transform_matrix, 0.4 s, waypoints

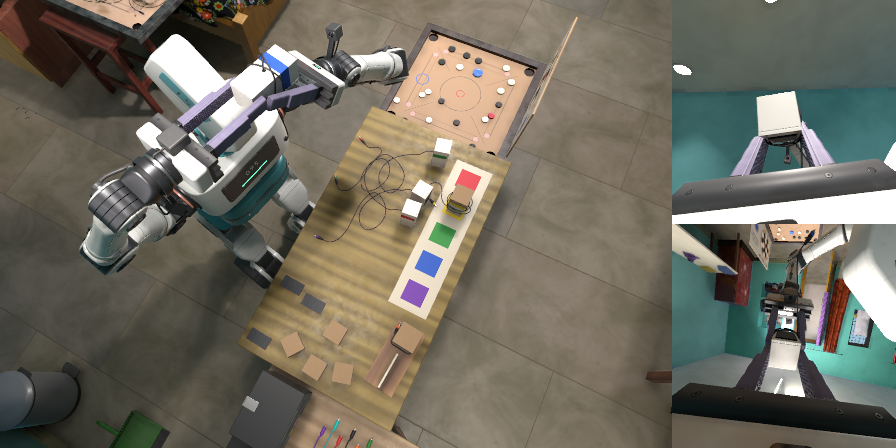R 301 -5 802, 0 99 -12, -100 0 0, 48. L 301 20 783, 0 -79 61, -100 0 0, 51. Base. Camera 719 -214 1416, -26 20 -95, 77 64 -7
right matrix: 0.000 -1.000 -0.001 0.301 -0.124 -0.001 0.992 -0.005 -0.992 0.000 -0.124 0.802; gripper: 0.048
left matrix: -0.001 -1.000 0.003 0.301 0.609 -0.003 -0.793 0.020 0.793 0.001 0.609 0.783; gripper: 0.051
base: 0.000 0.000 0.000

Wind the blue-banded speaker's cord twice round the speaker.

right matrix: -0.005 -1.000 -0.002 0.301 -0.117 -0.002 0.993 -0.006 -0.993 0.005 -0.117 0.802; gripper: 0.080
left matrix: -0.002 -1.000 0.002 0.301 0.607 -0.003 -0.795 0.020 0.795 0.000 0.607 0.784; gripper: 0.041
